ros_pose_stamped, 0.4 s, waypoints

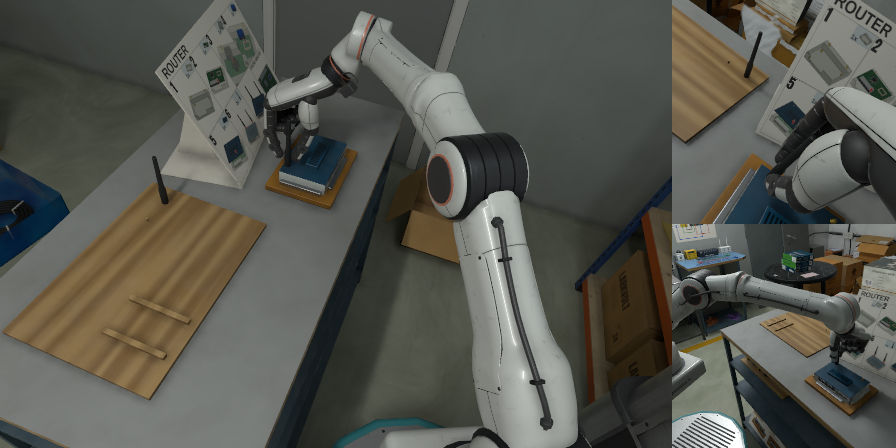R 334 -673 91, 5 15 -99, 97 -26 1, 7, tips 23 45 177, 23 83 178, 10 64 99, -14 58 88, -30 58 79. Camera 360 102 726, -14 -66 -74, -99 8 11
pose: {position: {x: 0.3344, y: -0.6729, z: 0.0907}, orientation: {x: -0.790, y: -0.608, z: -0.063, w: 0.044}}
gripper: {position: 0.0070}
thumb: {thumb_x: 0.0227, thumb_y: 0.0452, thumb_z: 0.1767}
index: {index_x: 0.0227, index_y: 0.0833, index_z: 0.1783}
middle: {middle_x: 0.0095, middle_y: 0.0638, middle_z: 0.0989}
ring: {ring_x: -0.0140, ring_y: 0.0580, ring_z: 0.0882}
little: {little_x: -0.0305, little_y: 0.0579, little_z: 0.0789}

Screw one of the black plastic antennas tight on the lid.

pose: {position: {x: 0.3345, y: -0.6731, z: 0.0905}, orientation: {x: -0.790, y: -0.608, z: -0.063, w: 0.044}}
gripper: {position: 0.0000}
thumb: {thumb_x: 0.0070, thumb_y: 0.0537, thumb_z: 0.1770}
index: {index_x: 0.0370, index_y: 0.0753, index_z: 0.1780}
middle: {middle_x: 0.0095, middle_y: 0.0637, middle_z: 0.0981}
ring: {ring_x: -0.0142, ring_y: 0.0578, ring_z: 0.0876}
little: {little_x: -0.0300, little_y: 0.0580, little_z: 0.0788}
